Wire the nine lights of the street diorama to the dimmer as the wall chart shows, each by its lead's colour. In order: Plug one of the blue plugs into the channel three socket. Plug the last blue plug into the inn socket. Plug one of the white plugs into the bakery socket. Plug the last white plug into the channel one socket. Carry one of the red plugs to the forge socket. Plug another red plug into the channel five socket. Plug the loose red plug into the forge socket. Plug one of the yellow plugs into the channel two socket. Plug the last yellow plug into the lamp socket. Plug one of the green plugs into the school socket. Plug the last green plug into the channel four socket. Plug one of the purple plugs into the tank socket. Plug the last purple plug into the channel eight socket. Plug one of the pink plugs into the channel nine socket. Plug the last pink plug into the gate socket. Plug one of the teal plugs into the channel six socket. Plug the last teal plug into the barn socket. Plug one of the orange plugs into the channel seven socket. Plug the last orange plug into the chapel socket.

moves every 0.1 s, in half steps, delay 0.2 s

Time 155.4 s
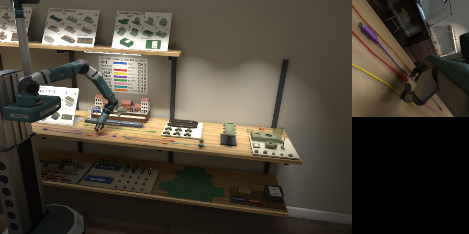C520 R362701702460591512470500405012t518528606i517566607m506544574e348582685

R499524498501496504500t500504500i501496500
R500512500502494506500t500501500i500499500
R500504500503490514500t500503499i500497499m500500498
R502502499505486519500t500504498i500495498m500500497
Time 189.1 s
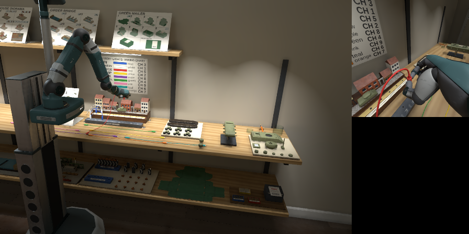C520 R399649739487573567597496524001t518536606i518558608m507545563e358534665

R422596542500482500500
R437602538500484500500
R455604534502488499500
R473598525
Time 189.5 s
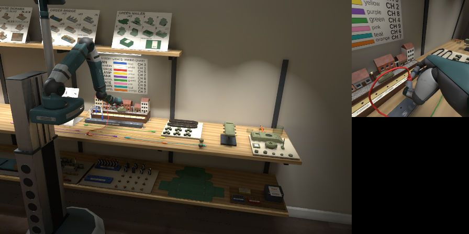C520 R384670748478574564593496536001t518536606i519559608m507545563e359549682

R487584516500496500500
R496564506
R500544500
R502522499t501509495i501492496
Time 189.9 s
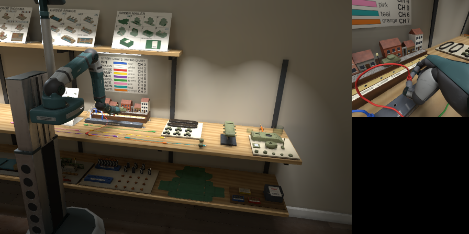C520 R380689752476573563592496540001t518536606i519559608m507545563e361566692

Rt500506497i500495498
Rt501505498i500496498
R499500498
hold
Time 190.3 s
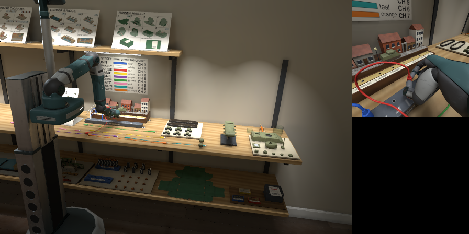C520 R380691752476573564592496540001t517536606i518559608m507545563e361568693

hold
hold
hold
hold
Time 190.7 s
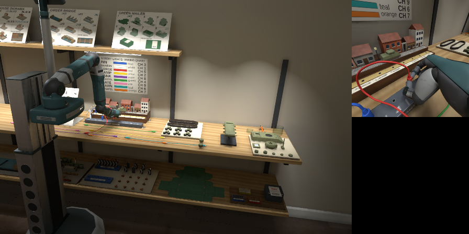C520 R380691752476573563592496540001t518536606i518559608m507545563e361568693

hold
hold
R500502500497498499500
R501504502497496497500
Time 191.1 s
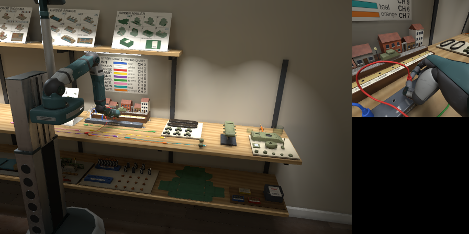C520 R380691752476573563592496540001t518536606i518559608m507545563e361568693

R501506502494496496500t500504497
R500506500494496496500i501497498m500500501
hold
Rt500504498
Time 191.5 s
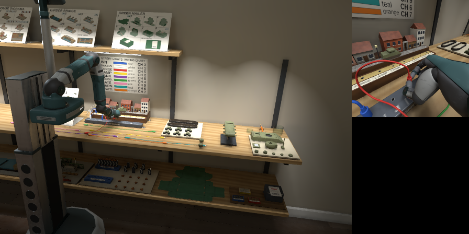C520 R380692752476576560591495542001t518535606i518558608m507545563e361568693

hold
Ri500497499m500499501
R500500500
R500504500
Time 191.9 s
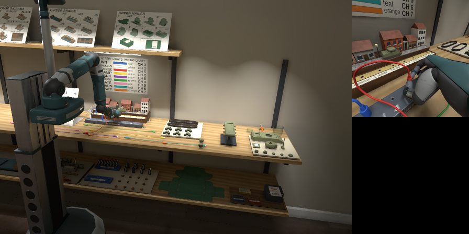C520 R380692752476577560590495542001t517536606i519559608m507545564e361568693

R500508500
R499510498
R499508498
hold
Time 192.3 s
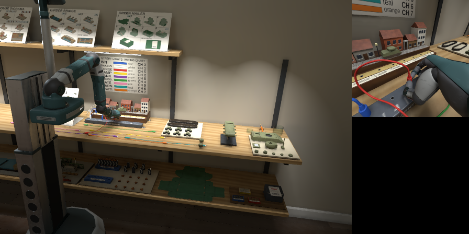C520 R380693752476576560590495542001t517536606i518559608m507544564e362570694

Rt501504498i501496498
R500502500t501505498i501495498m500500499
Rt501506497
Rt501508496i501492497
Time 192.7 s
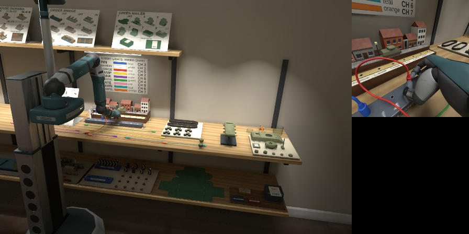C520 R380694752476576560590495542001t518536606i519559608m507544564e362570694

Rt501514492i502488493
R499502498t502518489i503484490
R501504497
R501508497m500501500
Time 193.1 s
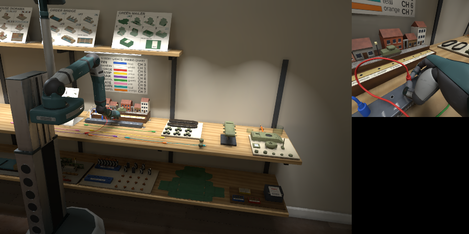C520 R380694752476576560590495542000t518536606i518558608m507544563e362570694

R500510500i503483489
R500510500
R500510500m500500499
hold
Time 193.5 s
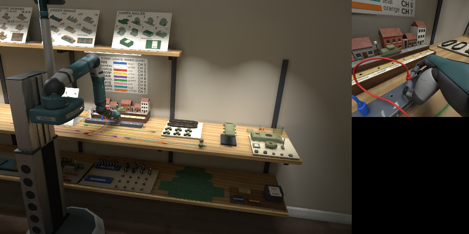C520 R380695752476576560590495542001t518536606i519558608m507545563e362571694

hold
R500504500
R498500501t501514492i502487492
Rt500505498i500495498
Rt500499500i499501500
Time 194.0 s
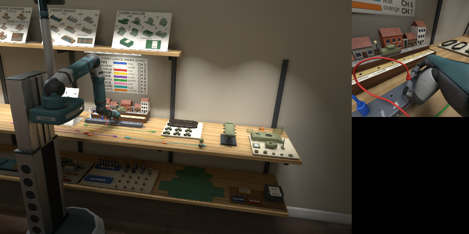C520 R380695752476577560590495542000t518536606i520558608m507545562e362571694

Rt500496500i499503500
R500500500t500494501i499506500
Rt500492502i499507500m500499505
Rt500496501i499504500m500498507
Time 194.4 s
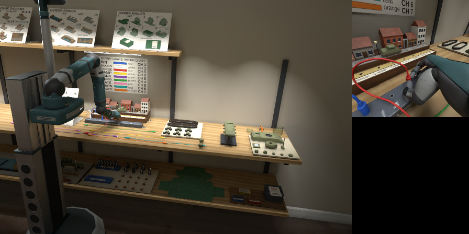C520 R380695752476577560590495542006t518532606i519562608m507545562e362571694

Rt500498500m500499509
hold
R501494497m500500505
R502490495
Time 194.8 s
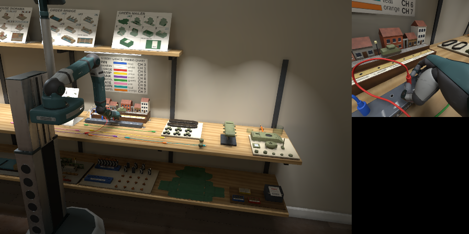C520 R380695752476577560590495542010t518529607i518565608m507543571e362571694

hold
hold
hold
R500500504498500501500
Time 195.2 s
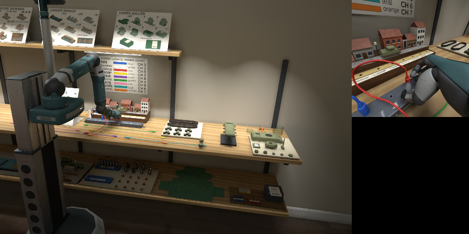C520 R380694751476577560590495542010t518529606i518565608m507543574e362570693

R498500507494498502500
R498500507494498502500
R500502504494498502500
hold
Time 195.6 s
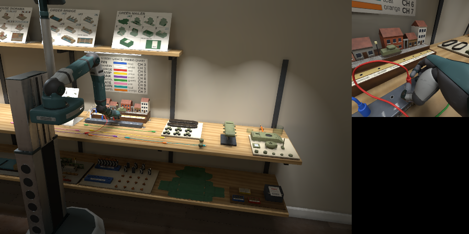C520 R380694752475578558590497543010t518529606i518565608m507543574e361569693

R500500500
hold
Rt500505500i500495500
hold
Ri501495500
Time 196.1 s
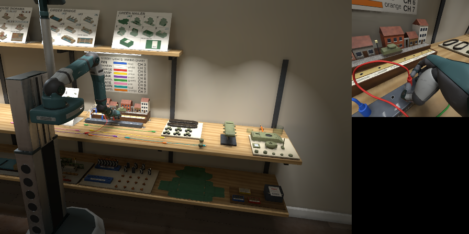C520 R380694752475579556590498543007t518531606i518563608m507543574e361569693

Ri501495500
Ri501495500
Rt500497500i500497500
Rt501503497i501494496m500500499
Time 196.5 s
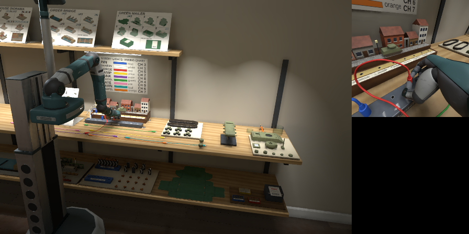C520 R380694752475579556590498543002t518534607i519558609m507543574e361569693

Rt501511493i502489492m500500497
Rt502518490i503485489
Rt502516491i503486490m500500497
Rt502518490i504483489m500500497
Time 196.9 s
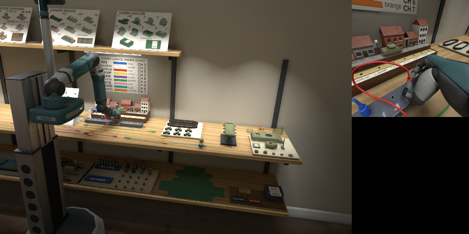C520 R380694753475579556590498543001t518534606i518557608m507543571e361569693

Rm500500497
Rm500500497
Rm500500497
hold
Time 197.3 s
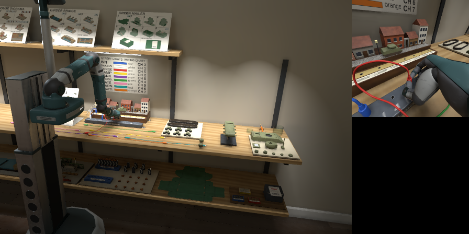C520 R380694752475579556590498543001t518534606i518557608m507543567e361569693

R500502500500500500500m500500497
R501508497
R503512497
R501514497m500501498
R501514497
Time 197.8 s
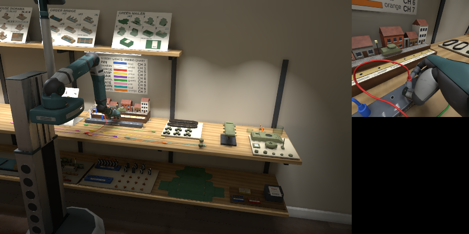C520 R380694752475579556590497543001t519534606i518557608m507543564e362569693

R499516498
R499516498
R499518498
hold
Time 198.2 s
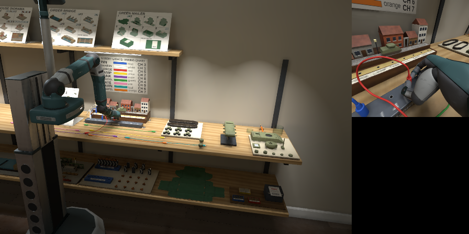C520 R380696752475579556590498543001t521534606i519557607m507544563e362570694

R499512498
hold
hold
R500504500
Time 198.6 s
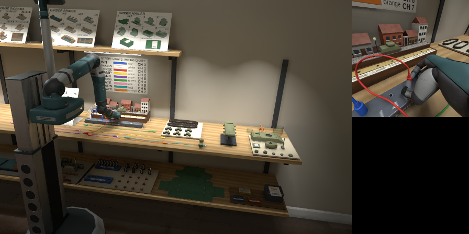C520 R380696752475579557590497543001t521534606i519557607m507544563e362571694

R498498501t499514493i503487493m500501500
R498496501t499505498i501495498m500501500
Rt500499500i500501500m500499500
Rt501496500i500503500m500499500
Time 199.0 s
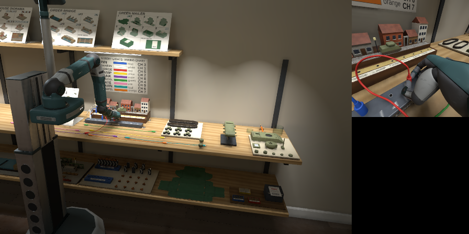C520 R380696752475579556590498543001t520534606i518557608m507545563e362570694

Rt501494500i500505500
Rt499492501i499509500m500499505
Rt498496500i499507500m500499506
Rt497499500i499504500m500500506
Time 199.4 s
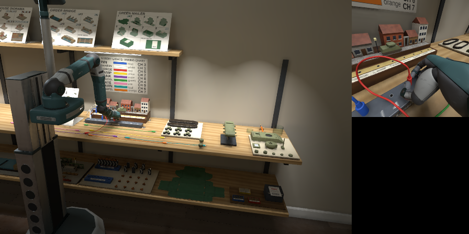C520 R380696752475579556590498543009t520529606i518562608m507544564e362570694

R501498497m499500506
R508490486500502500500m499500505
R512478476500504500500m500500504
R511454477500504500500
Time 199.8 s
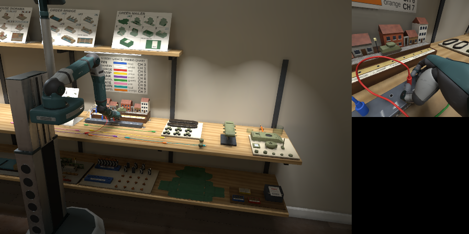C520 R381694750476579556591498542012t518528606i517566608m506543572e362569693

R505428485
R501404491m500500501
R497390491
R486392469
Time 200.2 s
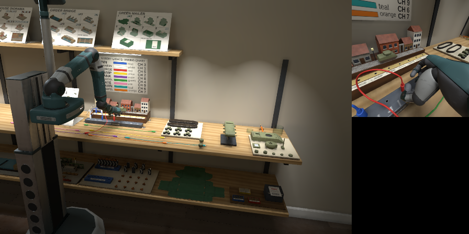C520 R382681748477579557591498541012t517528606i517566608m507543574e361556686

R475402443500502500500
R467430427
R465458423
R469478435
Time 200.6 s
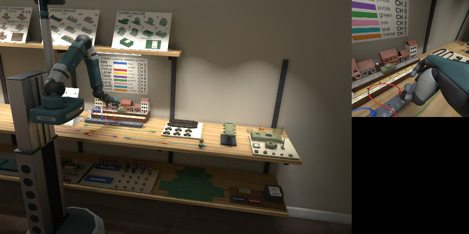C520 R378660737477579557592497540012t517528606i517566608m506543574e354537672

R475486450
R483492472
R493498492501500502500
R498500501
